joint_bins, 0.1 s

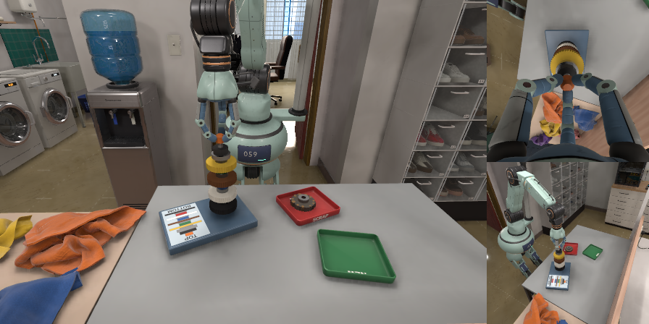R joints 13 16 92 3 63 -9, 478 -109 257, 1 0 -100, 100 -9 0, 17, tips 0 -17 146, 13 8 146, -15 8 146. Torso joints 262. Base. Camera 1043 -61 480, -89 1 -46, 1 100 0

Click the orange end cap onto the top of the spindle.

128 128 129 128 127 128 4 128 128 128 128 128 128 128 128 128 128 128 128 128
